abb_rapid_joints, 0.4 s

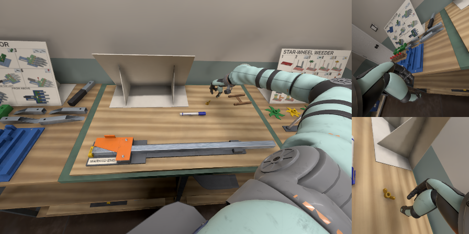R joints 26 91 -39 82 104 -39 0, 483 -573 73, 1 -12 -99, 99 11 0, 11, tips 12 22 104, 13 56 105, 5 36 62. L joints 22 80 -15 133 79 -95 92, 421 326 146, 0 0 -100, -98 -18 0, 32, tips 13 -17 105, 18 -61 106, 3 -62 106. Torso joints 265. Base. Head -33 44. Camera 114 -46 550, 53 -40 -75, -55 -84 6
T_ROB_R: MoveAbsJ [26.0,91.1,-38.5,81.8,103.8,-38.6,-0.1], vmax, fine, tool0;
T_ROB_R: g_MoveTo 11.4;
T_ROB_R: Set_thumb [12.5,22.3,104.4];
T_ROB_R: Set_index [12.9,56.1,105.0];
T_ROB_R: Set_middle [5.0,36.4,62.3];
T_ROB_L: MoveAbsJ [22.1,80.0,-14.9,133.4,79.4,-94.8,92.2], vmax, fine, tool0;
T_ROB_L: g_MoveTo 31.7;
T_ROB_L: Set_thumb [12.7,-17.2,104.7];
T_ROB_L: Set_index [17.6,-61.3,105.6];
T_ROB_L: Set_middle [3.5,-61.8,105.6];
Set_torso [264.7];
Set_base [0.0,0.0,0.0];
Set_head [-33.3,43.6];

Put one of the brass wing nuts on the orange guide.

T_ROB_R: MoveAbsJ [25.6,87.4,-35.2,77.3,117.8,-44.8,-11.4], vmax, fine, tool0;
T_ROB_R: g_MoveTo 12.1;
T_ROB_R: Set_thumb [12.4,21.5,104.7];
T_ROB_R: Set_index [12.7,56.4,105.0];
T_ROB_R: Set_middle [4.8,36.3,61.5];
T_ROB_L: MoveAbsJ [22.1,80.1,-14.9,133.5,79.6,-94.8,92.2], vmax, fine, tool0;
T_ROB_L: Set_thumb [12.9,-17.1,104.6];
T_ROB_L: Set_index [17.5,-60.6,105.6];
T_ROB_L: Set_middle [3.5,-61.0,105.6];
Set_head [-33.2,43.6];
